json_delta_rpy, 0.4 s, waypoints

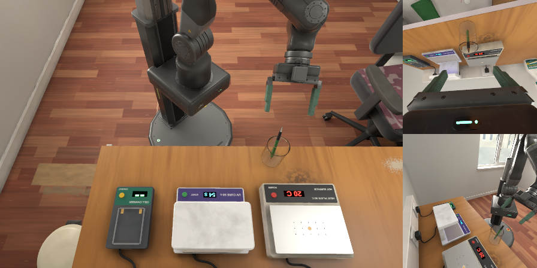R 501 -45 204, 46 -57 -68, 77 63 -1, 110. Camera 599 -483 733, -35 34 -87, 70 71 -1

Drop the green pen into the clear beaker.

{"arm": {"position": {"x": -9.7, "y": 11.3, "z": 23.0}, "rotation": {"roll": 0.1, "pitch": 0.0, "yaw": -0.1}}}
